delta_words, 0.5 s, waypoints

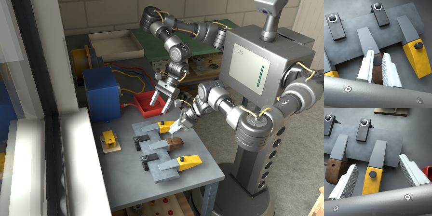R -1 783 1066, -44 80 -41, -67 1 74, 75. L 63 799 927, -60 79 13, 21 1 98, 16. Base. Camera 934, 1 59 80, 100 -2 0

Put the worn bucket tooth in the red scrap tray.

R right 87 down 60 near 125 tipaway 3 cw 23 tipright 3 close 1 L right 57 up 28 near 139 tipaway 0 close 15 B500500500
